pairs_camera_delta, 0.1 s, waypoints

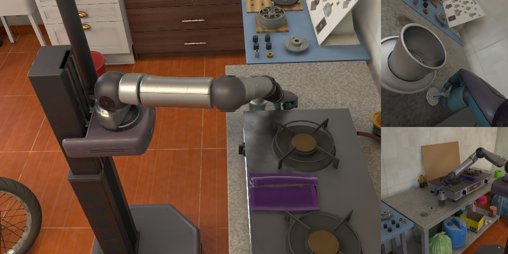R 364 -52 1601, 23 77 60, 64 -58 50, 0, tips 15 35 124, 16 58 125, 6 43 71, -10 40 63, -21 39 57. Base. Camera 1187, -8 -69 -72

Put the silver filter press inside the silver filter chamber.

position x=-9 y=-34 z=-29 grip=-1 thumb thumb_x=+1 thumb_y=+11 thumb_z=-3 index index_x=+2 index_y=-10 index_z=-4 middle middle_x=+0 middle_y=+0 middle_z=-4 ring ring_x=+0 ring_y=+0 ring_z=-4 little little_x=+1 little_y=+0 little_z=-3 | base forward=+0 left=+1 turn_left=+0.0
